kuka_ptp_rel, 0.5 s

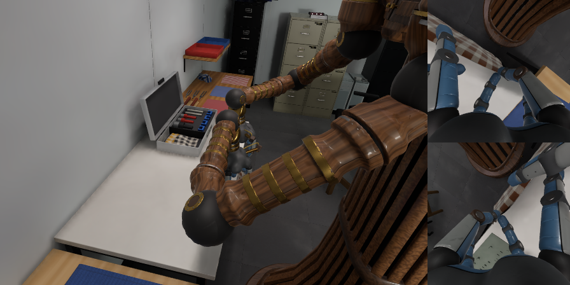R joints 79 58 -115 127 62 -97 67, 389 -263 970, -23 5 -97, 96 -18 -23, 0, tips 0 -9 179, 127 0 173, 0 10 179, -115 0 177. L joints 23 53 -101 112 64 -97 81, 390 -59 968, -22 5 -97, -96 18 22, 0, tips 0 10 179, 124 0 174, 0 -8 178, -115 0 177. Torso joints 534. Base. Camera 363 699 1640, 14 -84 -53, -98 -20 6

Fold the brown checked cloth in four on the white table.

R: PTP_REL {A1 1.25, A2 -2.89, A3 -7.34, A4 -7.51, A5 -6.17, A6 6.81, A7 -3.88}
L: PTP_REL {A1 0.60, A2 -3.77, A3 -5.59, A4 -7.07, A5 -5.30, A6 6.67, A7 -4.07}
L: SET_index({index_x -0.3, index_y 0.0, index_z 1.1})
SET_torso({t1 1.2})
